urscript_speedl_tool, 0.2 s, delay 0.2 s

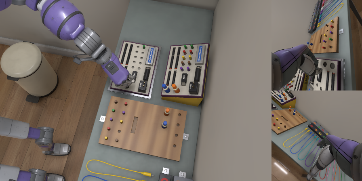R -215 785 -58, -10 99 0, 99 10 -7, 96, tips 15 -12 123, 21 106 124, 4 106 125, -13 107 122. L -52 869 397, 36 91 21, -53 1 85, 8, tips 15 -31 125, 15 -63 126, 6 -44 74, -10 -40 66. Base. Camera 914, -1 93 37, 100 2 0

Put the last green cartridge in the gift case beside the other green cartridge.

speedl(in_tool([0.000, 0.000, 0.000, 0.00, 0.00, 0.00]), a=5) # right
rq_move(0) # right
set_thumb([0.000, 0.000, 0.000]) # right
set_index([0.000, 0.000, 0.000]) # right
set_middle([0.000, 0.000, 0.000]) # right
set_ring([0.000, 0.000, 0.000]) # right
speedl(in_tool([0.173, -0.113, -0.045, -0.06, -0.03, -0.08]), a=5) # left
rq_move(237) # left
set_thumb([0.000, 0.000, 0.000]) # left
set_index([0.000, 0.000, 0.000]) # left
set_middle([0.000, 0.000, 0.000]) # left
set_ring([0.000, 0.000, 0.000]) # left
set_base([0.000, 0.000, 0.00])
